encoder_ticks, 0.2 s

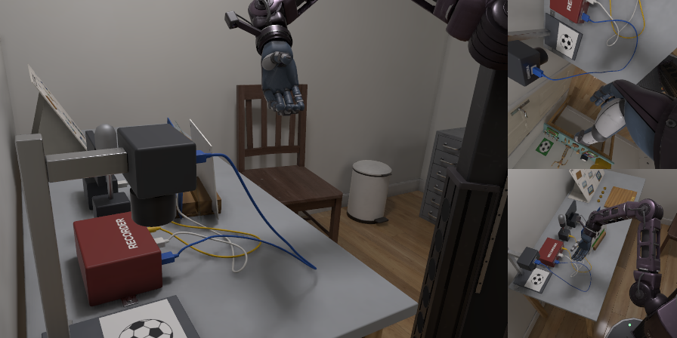R joints 46 140 -95 101 7 57 -114, 193 -515 352, 93 38 -1, 0 -1 -100, 60, tips 13 2 105, 17 75 106, 3 76 105, -11 76 102, -23 77 91. Torso joints 733. Base. Camera 835 -462 445, -93 -14 -35, -16 99 4
2568,3646,972,3201,2133,2695,752,60,13,2,105,17,75,106,3,76,105,-11,76,102,-23,77,91,733,0,0,2048

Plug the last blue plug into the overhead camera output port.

2568,3656,971,3207,2130,2703,752,60,13,3,105,17,75,106,4,75,105,-11,76,102,-24,78,90,733,0,0,2048
